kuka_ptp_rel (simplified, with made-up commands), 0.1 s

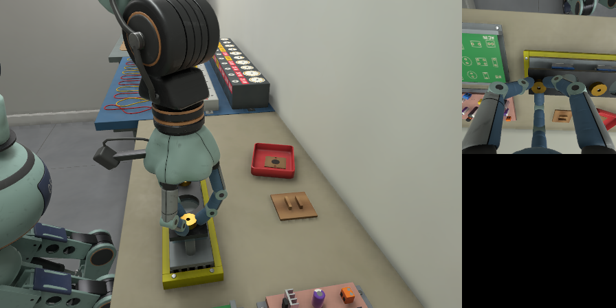R joints 58 26 101 12 48 -111, 248 -424 101, 0 0 -100, 71 71 0, 18, tips 0 -18 146, 15 7 146, -15 9 146. Torso joints 197. Base. Camera 142 -744 414, 41 75 -52, 88 -47 1

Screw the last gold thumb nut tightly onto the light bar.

PTP_REL {A1 0.13, A2 -0.05, A3 0.08, A4 0.32, A5 -0.01, A6 12.31}
GRIP(3.2)
